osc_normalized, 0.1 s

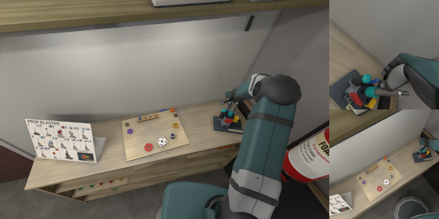R 701 -113 207, 0 -24 -97, 99 15 -3, 10, tips 15 29 125, 15 64 125, 6 44 74. Base. Head 11 51. Camera 14 187 927, 61 12 -78, 19 -98 0

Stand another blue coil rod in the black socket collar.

[-0.006, -0.012, 0.012, 0.055, 0.099, -0.043, 0.78, 0.000, 0.000, 0.000, 0.000, 0.000, 0.000, 0.000, 0.000, 0.000, 0.000, 0.000, 0.000, 0.000, 0.000]
